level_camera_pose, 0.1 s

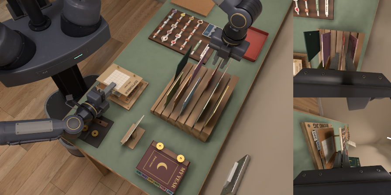R -140 778 487, 52 18 83, 9 -98 15, 2. L 247 663 509, -5 100 2, 85 5 -53, 18. Base. Camera 1654, -1 87 49, 100 1 0
R465695372552518583509402515002 L562666377495600502585505447018 B500500500

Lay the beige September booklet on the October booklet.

R465697372552522583511402518000 L562669378496600502585505447018
